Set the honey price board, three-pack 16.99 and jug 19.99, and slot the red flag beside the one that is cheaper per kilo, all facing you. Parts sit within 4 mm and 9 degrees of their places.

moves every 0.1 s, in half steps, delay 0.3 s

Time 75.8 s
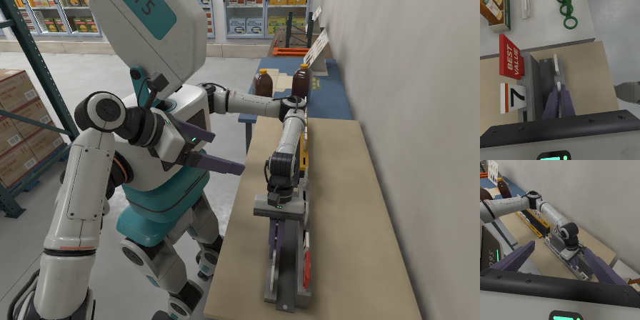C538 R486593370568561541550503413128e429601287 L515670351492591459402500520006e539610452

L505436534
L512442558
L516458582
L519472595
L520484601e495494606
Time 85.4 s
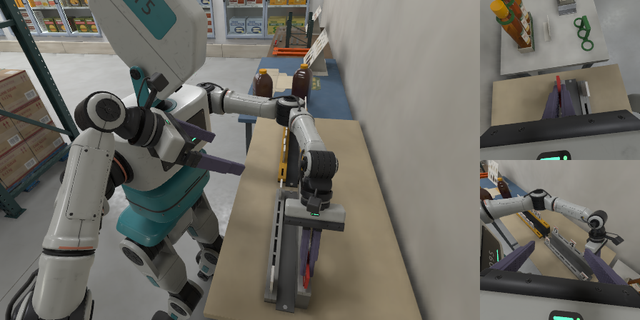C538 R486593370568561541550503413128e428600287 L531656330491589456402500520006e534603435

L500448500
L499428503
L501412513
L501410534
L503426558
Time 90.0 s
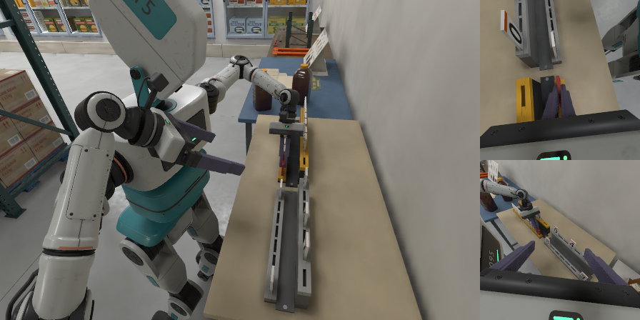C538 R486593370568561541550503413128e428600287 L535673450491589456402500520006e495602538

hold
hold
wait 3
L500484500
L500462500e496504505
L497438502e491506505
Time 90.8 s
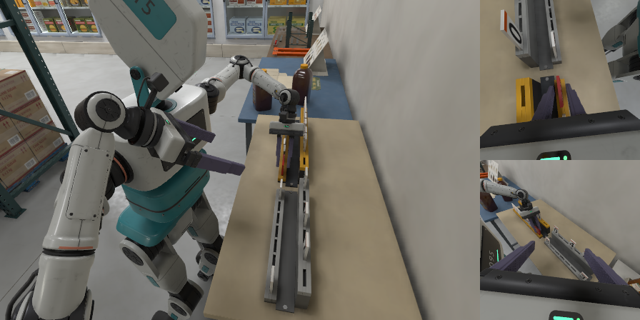C538 R486593370568561541550503413128e428600287 L535673450491589456402500520030e495602538

L491420505500500500540
L479418516500500500540
L465422527500500500540
L457432533500500500540
L455444534501500502540
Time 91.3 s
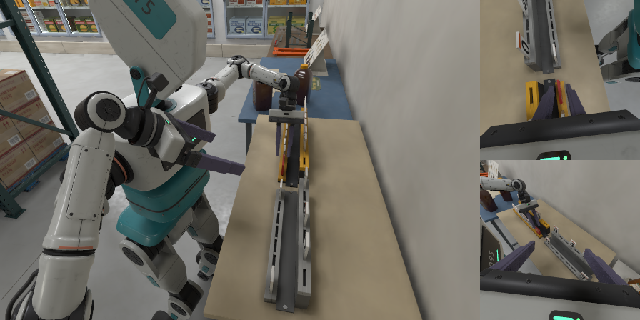C538 R486593370568561541550503413128e428600287 L533655452491589456402500520030e491602540

L463458528499502503540
L474472519498502501540
L485484511500500500535
L495494503501500502500
hold
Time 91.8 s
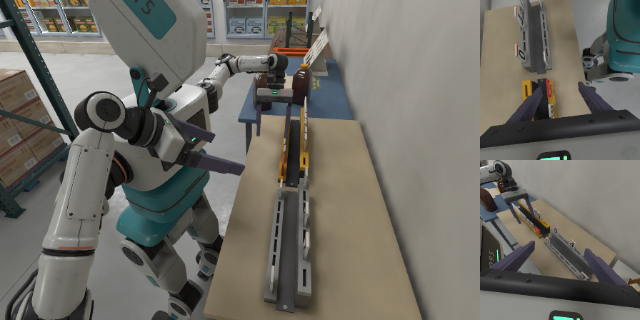C538 R486593370568561541550503413128e428600287 L522641460492589455402501520111e479602543

hold
hold
hold
hold
hold
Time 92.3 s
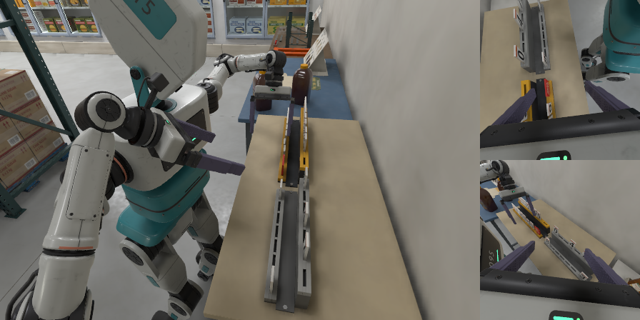C538 R486593370568561541550503413128e428600287 L522640460491589456402500520128e479602543

hold
hold
hold
hold
hold
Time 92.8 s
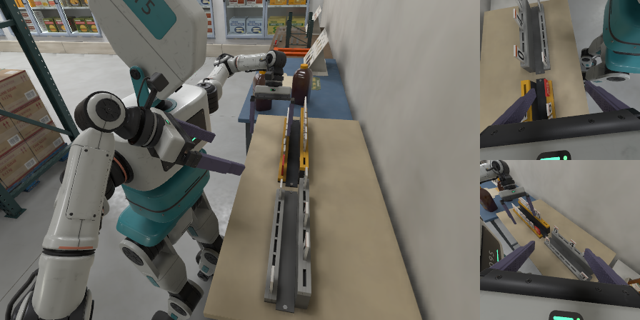C538 R486593370568561541550503413128e428600287 L522640460491589456402500520128e479602543

hold
hold
hold
hold
hold
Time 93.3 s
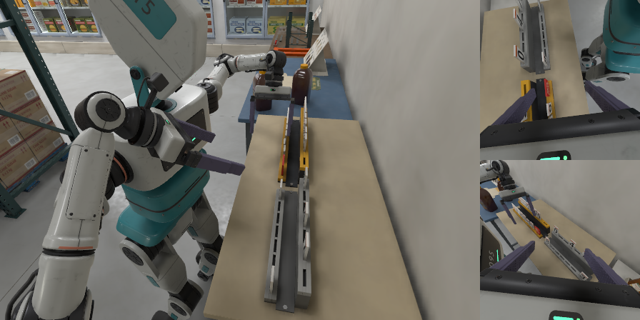C538 R486593370568561541550503413128e428600287 L522640460491589456402500520128e479602543

done
